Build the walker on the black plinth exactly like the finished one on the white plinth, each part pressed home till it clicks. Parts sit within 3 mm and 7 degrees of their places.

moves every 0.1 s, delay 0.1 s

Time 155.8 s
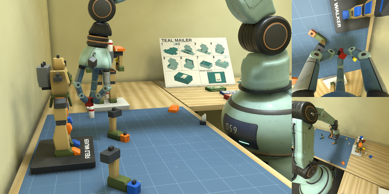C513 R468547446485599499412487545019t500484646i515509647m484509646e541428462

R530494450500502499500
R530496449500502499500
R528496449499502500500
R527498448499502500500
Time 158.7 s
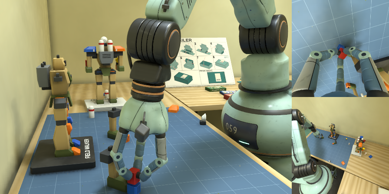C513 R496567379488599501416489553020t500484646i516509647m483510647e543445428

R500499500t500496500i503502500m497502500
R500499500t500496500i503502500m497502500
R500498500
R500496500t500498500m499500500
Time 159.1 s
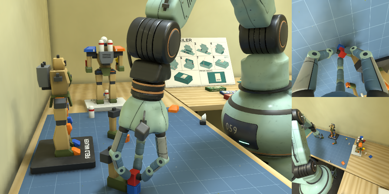C513 R496566379488599502416489553028t500479646i519511647m480512647e543445428

R500494500t500498500
R500493500
R500493500
R500496500
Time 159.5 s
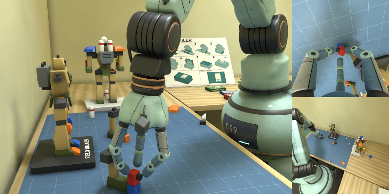C513 R496563379488599501416489553029t500477646i519511647m480511647e544443429

hold
R500500500
hold
Rt500504501i495497500m505498500
R500499500500500499500
R499498500500500498500t500505500i495497500m505498500
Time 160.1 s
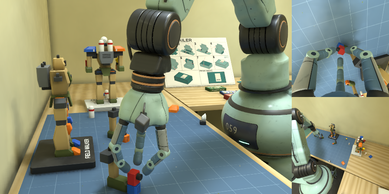C513 R496563379489599501416490553022t500481647i516509647m484510647e544443429

R498499501500500497500t500506500i495497500m505497500
R498500501499500495500t500506500i495497500m505497500
R498500501499500495500t500505500i495497500m505497500
R498500501500500495500t500506500i494497500m505497500
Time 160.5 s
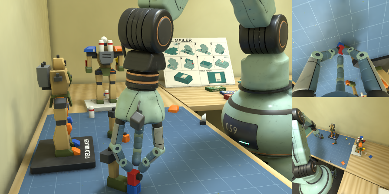C513 R496563379494600501416495554011t500487647i511506647m488507647e542444430

R498501501499500495500t500506500i494497500m505497500
R498501501499500496500t500506500i494497500m505497500
Rt500506499i495497499m505497499
Rt500504498i494496497m505497497
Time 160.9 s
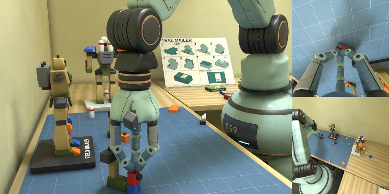C513 R495563380500600500416500554000t500492647i506504648m492505648e540445430

Rt500507497i491494495m508495496
Rt500505498i493495496m506496497
Rt500505498
hold
R500501500
R500503500
R500505500
R500505500
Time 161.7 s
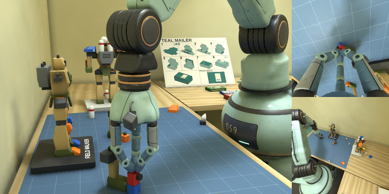C513 R495564380500600500416500554000t500493647i506504648m493504647e540446430

R500507501i494496496
R500509500i494497496
R500511500t500504497i494497497
R501513500
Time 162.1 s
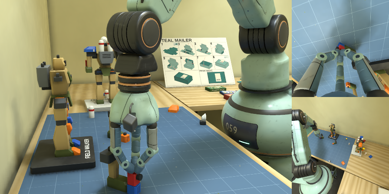C513 R495564380499600500416500554000t500493648i506503647m493503647e540446429

R501515500i494498497
R500501499
hold
hold
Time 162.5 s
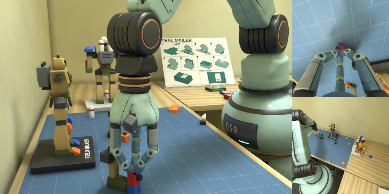C513 R495564379499600500416500554000t500492647i506504647m493503647e540446429

hold
hold
Rt500504498
R501501501t500503499i496498498m503498498
R501499501t500492500i506504500m494504500
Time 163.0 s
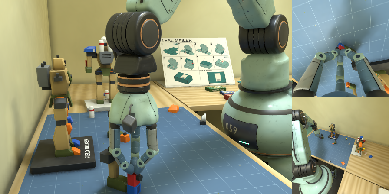C513 R495564380500600500416500554000t500492647i506503647m493503647e540446429

R501497501t500478500i519512500m482511500
R500492500t500473500i524515500m477514500
R499485500500501500500i520512500m481511500
R496476502500505500500
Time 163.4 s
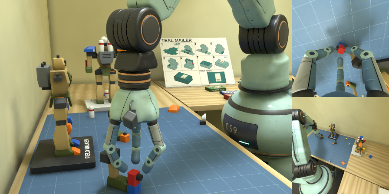C513 R495561380500600500416500554046t500467647i526516647m474515647e541444431

R491470504499511500500t500498500i504502500
R484470508499520500500
R480476510499526500500
R481486509498525500500i500499500
